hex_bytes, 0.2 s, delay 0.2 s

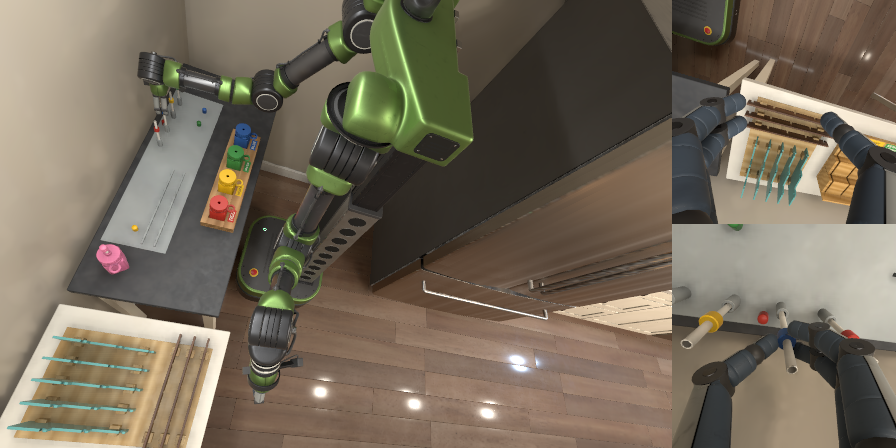R -312 1044 889, 1 100 -7, 14 -7 -99, 9, tips 0 -13 145, 12 12 146, -12 13 146. L 98 861 10, 0 100 0, 9 0 -100, 70, tips 0 44 146, 12 -43 147, -12 -43 147. Base. Camera 2012, 30 85 43, 94 -33 0

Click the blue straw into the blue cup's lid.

9DC86D5FC80781C7C1FFF8008197F48007F28008007EF7FD80080080080080080071C800800800800800800800800800800800800
